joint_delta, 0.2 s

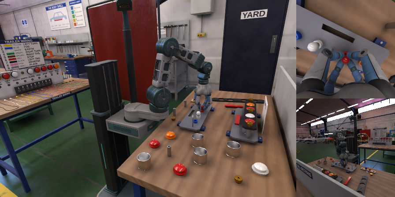R joints -2 -51 6 120 0 54 -16, 414 259 57, 0 0 -100, 35 94 0, 17, tips 0 -18 157, 18 0 157, 0 18 157, -18 0 157. Torso joints 540. Base. Camera 642 -802 524, -48 80 -35, 87 49 -7

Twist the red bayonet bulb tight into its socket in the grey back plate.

R479530490511499499686485t500524486i467500477m500465475r533500477
